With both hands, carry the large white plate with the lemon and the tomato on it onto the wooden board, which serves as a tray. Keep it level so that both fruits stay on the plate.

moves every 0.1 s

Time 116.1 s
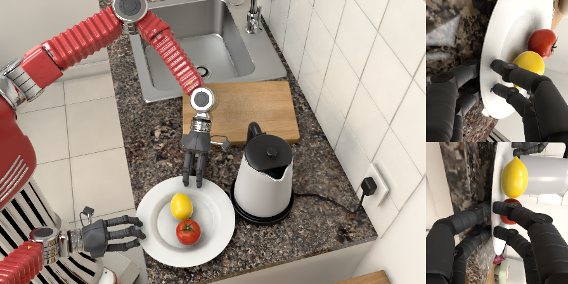C553 R453773382592526530525404508000t518490645i518501643m482500643r482489645e373710303 L487773418486564424489423437000t518499642i518487645m482487645r482502644e443702517

Rt500522487 Lt500483489r500469477
Rm500473481 Lt500485490i500534479
R499496501499500498500 L499497501499500497500
R498495501496500495500 L499496501497500495500
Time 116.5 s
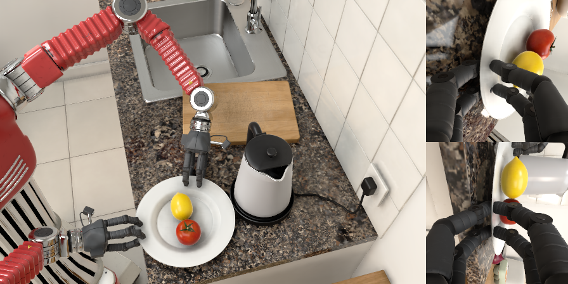C553 R453773382592525529524403509000t518490645i518501643m482500643r482489645e374710303 L487773418487563423488422438000t518498642i518486645m482487645r482502644e443702518

R498492501495500494500 L499493501497500494500t500486491r500470478
R499489500496500495500 L499490501497500495500t500487492i500535477
R499485500 L498486501498500496500t500488492m500533479
R498481500e498486501 L499482501500500496500
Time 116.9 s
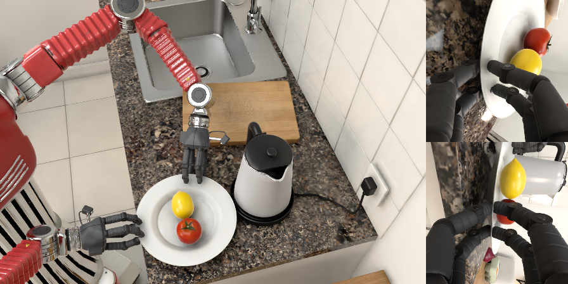C553 R453769382593522528519403513000t519491644i518501643m482498642r482487646e374710303 L487768419490560420485420442000t518495640i518485646m482488645r482502643e441704521

R499480501499500499500t500521488m500477483r500536477e499484501 L498481500t500492496i500537477m500533479
R499481501e497486501 L498483500501500498500
R500483501e497489500 L498485499t500494497i500538475
R500487501i500471479m500479485e498491500 L498488499
